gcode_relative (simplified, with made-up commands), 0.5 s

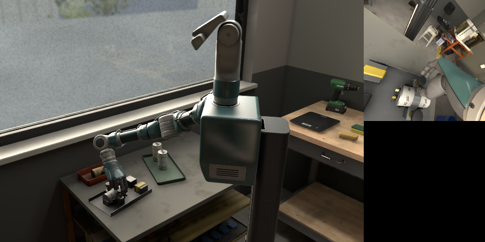R 500 -291 897, 0 0 -100, -71 71 0, 35, tips 15 22 125, 24 72 125, 6 72 125, -10 40 65, -22 39 60. Base. Camera 31 973 1800, 14 -91 -39, -99 -16 1

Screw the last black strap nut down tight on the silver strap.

G91 G1 X-1.7 Y-1.8 Z1.2 A0.0 B0.0 C-4.1 S16.2
M100 (thumb) -0.1 11.9 0.0
M100 (index) 0.0 -11.1 0.0
M100 (middle) 0.0 -10.9 0.0
